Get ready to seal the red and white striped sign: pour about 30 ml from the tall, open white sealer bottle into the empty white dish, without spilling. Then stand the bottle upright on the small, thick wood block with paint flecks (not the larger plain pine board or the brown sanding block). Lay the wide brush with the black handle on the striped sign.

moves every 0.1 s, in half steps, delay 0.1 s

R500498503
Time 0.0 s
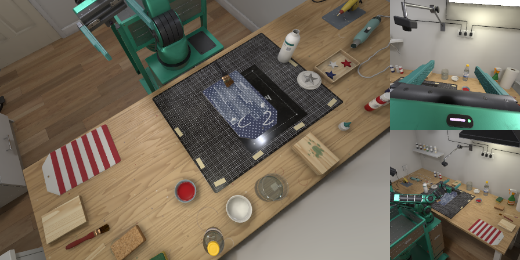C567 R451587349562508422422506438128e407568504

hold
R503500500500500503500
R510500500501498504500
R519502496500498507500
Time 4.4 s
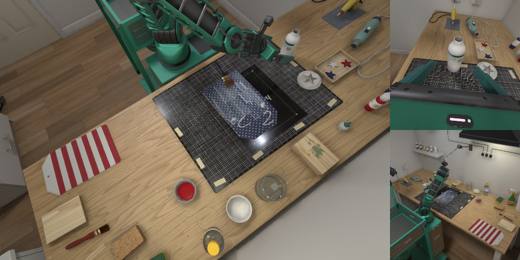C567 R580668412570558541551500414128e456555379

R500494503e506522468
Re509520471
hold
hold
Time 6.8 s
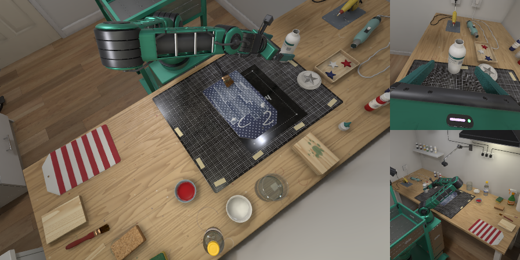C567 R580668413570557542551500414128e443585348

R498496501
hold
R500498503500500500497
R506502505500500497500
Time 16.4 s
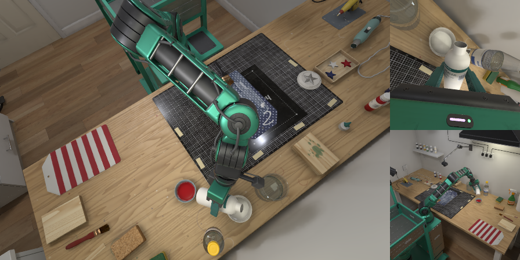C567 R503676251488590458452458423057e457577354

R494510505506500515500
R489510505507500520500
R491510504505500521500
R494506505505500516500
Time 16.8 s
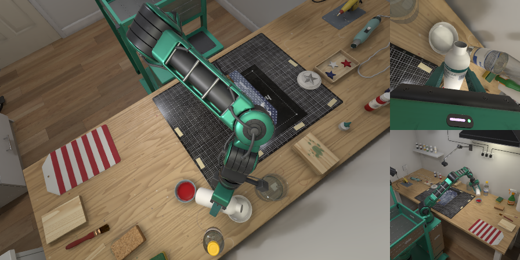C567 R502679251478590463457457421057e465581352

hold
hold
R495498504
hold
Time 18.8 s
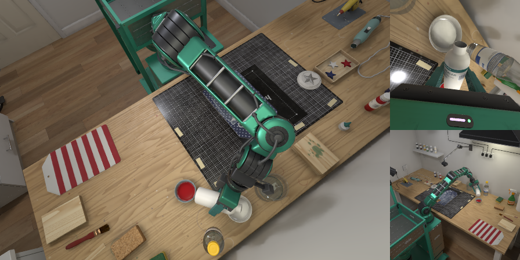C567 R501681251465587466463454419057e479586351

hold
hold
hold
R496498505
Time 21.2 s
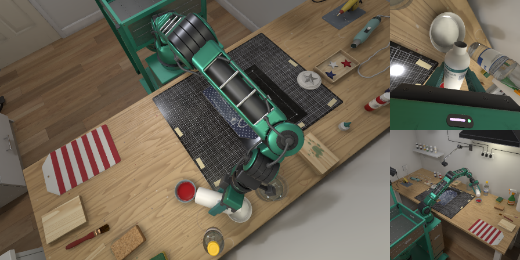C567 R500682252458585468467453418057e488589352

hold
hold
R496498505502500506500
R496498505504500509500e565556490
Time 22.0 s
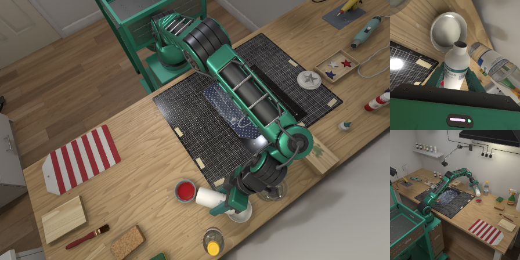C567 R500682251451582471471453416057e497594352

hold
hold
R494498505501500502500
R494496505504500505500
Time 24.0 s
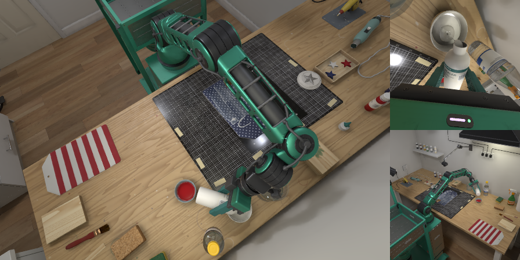C567 R500681252447580472473453416057e504597354

hold
hold
hold
hold
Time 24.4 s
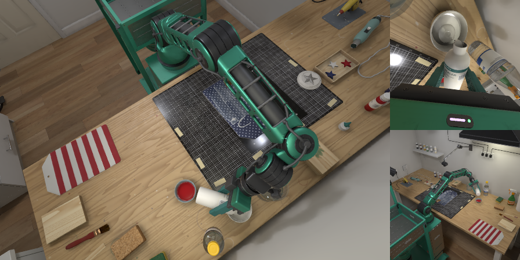C567 R500681252447580472473453416057e504597354

hold
hold
hold
hold
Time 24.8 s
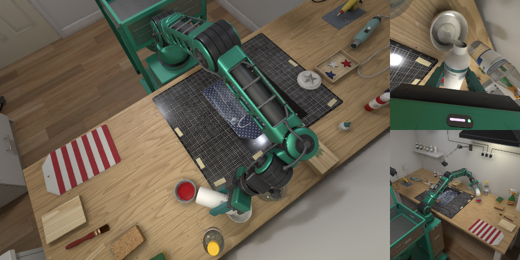C567 R500681252447580472473453416057e504597354

hold
hold
hold
hold
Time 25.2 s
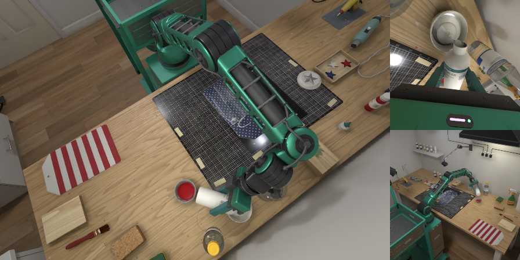C567 R500681252447580472473453416057e504597354

hold
hold
hold
hold
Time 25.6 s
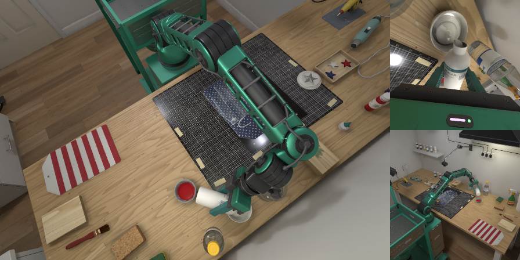C567 R500681252447580472473453416057e504597354

hold
hold
hold
hold
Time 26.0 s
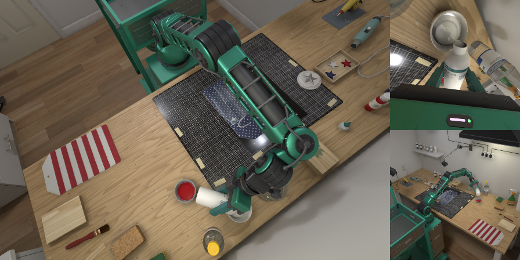C567 R500681252447580472473453416057e504597354

hold
hold
hold
hold
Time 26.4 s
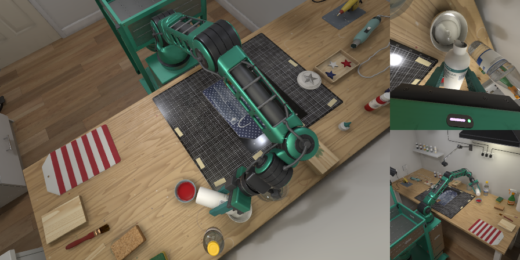C567 R500681252447580472473453416057e504597354

hold
hold
hold
hold
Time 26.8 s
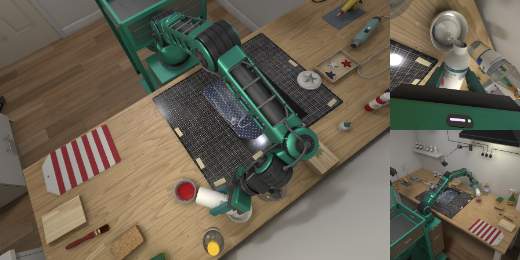C567 R500681252447580472473453416057e504597354

hold
hold
hold
hold
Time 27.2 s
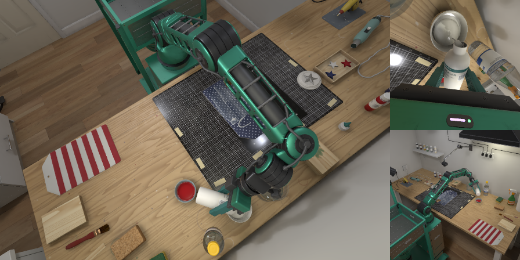C567 R500681252447580472473453416057e504597354

hold
hold
hold
hold
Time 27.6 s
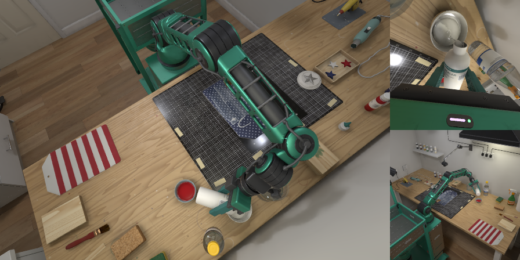C567 R500681252447580472473453416057e504597354

hold
hold
hold
hold
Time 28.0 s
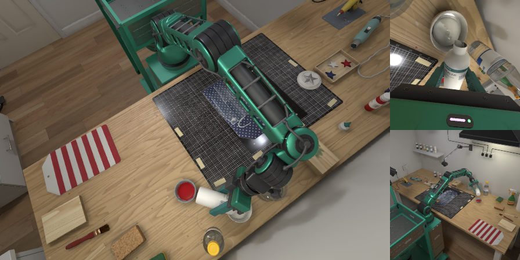C567 R500681252447580472473453416057e504597354

hold
hold
hold
hold
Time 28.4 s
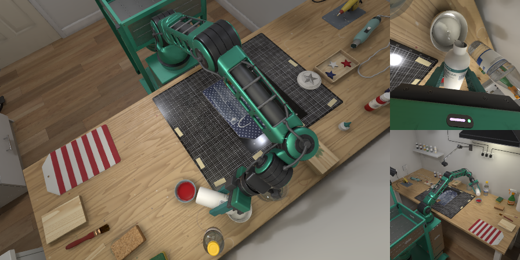C567 R500681252447580472473453416057e504597354

hold
hold
hold
hold
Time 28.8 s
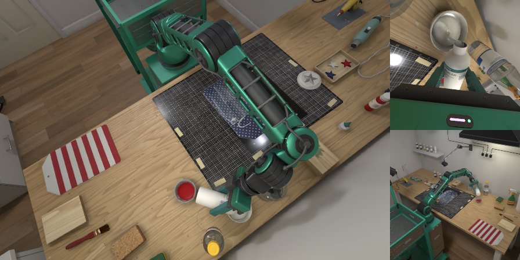C567 R500681252447580472473453416057e504597354

hold
hold
hold
hold
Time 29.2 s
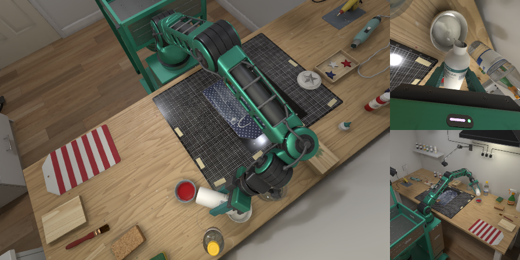C567 R500681252447580472473453416057e504597354

hold
R494504505498500494500
R495506504495500486500
R497500502491500477500
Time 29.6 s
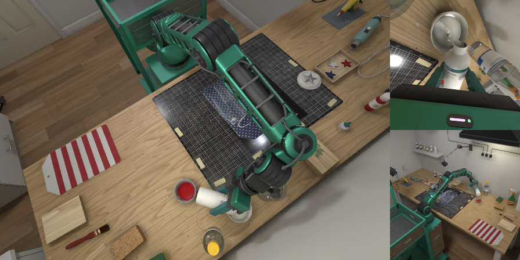C567 R500682252449581471472453416057e502596354

R501496502492500471500
R501488502490500470500
R504484502490500470500
R508480501493500473500
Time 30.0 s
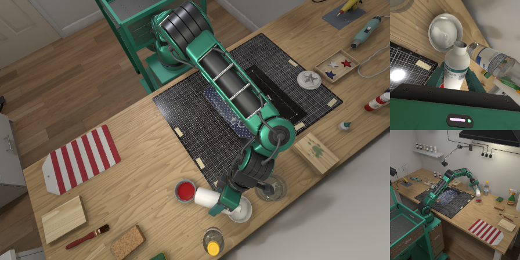C567 R501681251465587466463454419057e485584355

R507482503494500475500
R507482503492500476500
R506482501492500479500
R506486501494498482500
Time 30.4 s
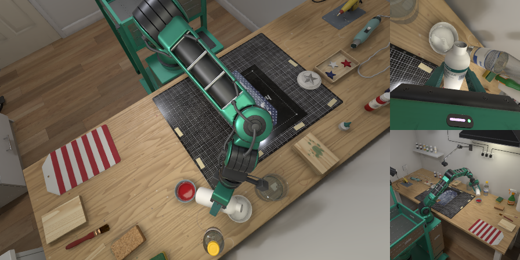C567 R502678251481590461455457422057e471575357

R504488502497498485500
hold
hold
hold
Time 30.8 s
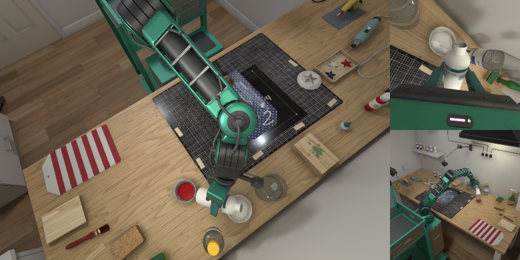C567 R503676251489590459452459423057e463572359

hold
hold
hold
hold
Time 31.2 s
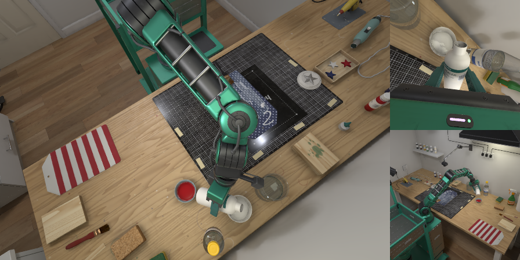C567 R503676251489590459452459422057e463572359

hold
hold
hold
hold
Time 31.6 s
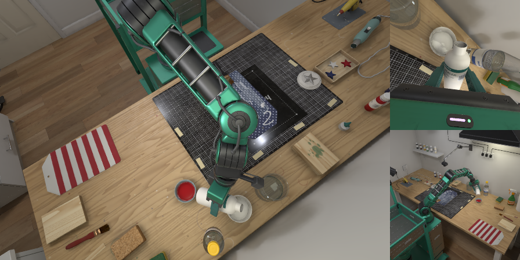C567 R503676251489590459452459422057e463572359

hold
hold
hold
hold
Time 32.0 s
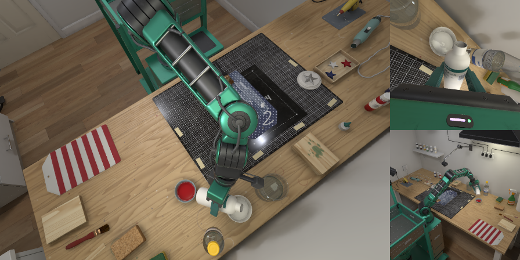C567 R503676251489590459452459422057e463572359

hold
hold
hold
R497500502501500504500
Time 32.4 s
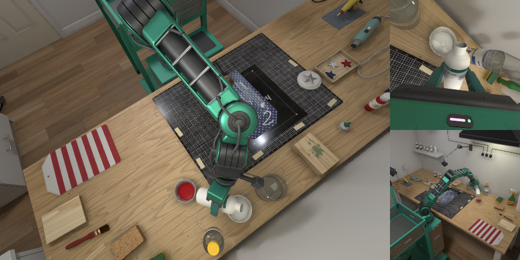C567 R503676251489590459452459422057e463572359

R494504502503500510500
R492510503507500520500
R488512504507502527500
R490514507508500529500
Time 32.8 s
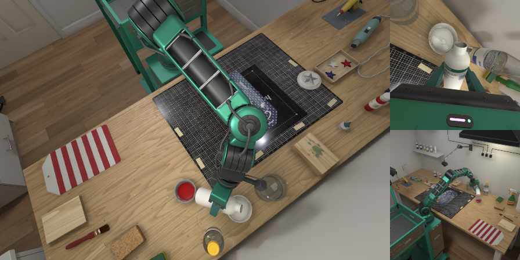C567 R502678251480590462456457421057e468575357

R487514507510500530500
R489512505508500529500
R495512506508500524500
R494506505506502523500
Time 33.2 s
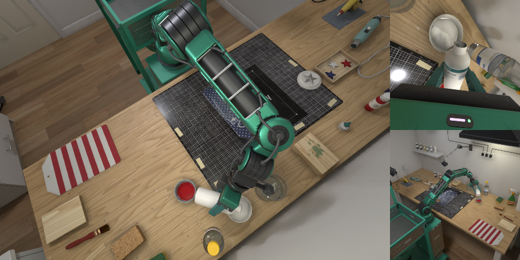C567 R500682251462587467466454418057e485583355

R494502505505502521500
R495496506505500516500
R495490506505500514500
R495490504504500512500
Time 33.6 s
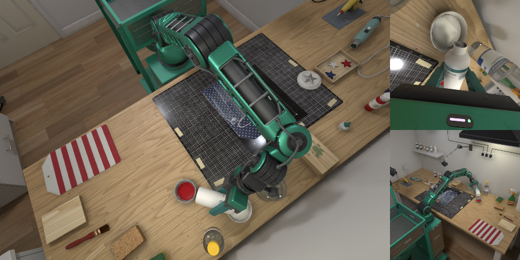C567 R500682252451582471471453416057e498592354

R498492504501500509500e558562495
Re541548495
hold
hold
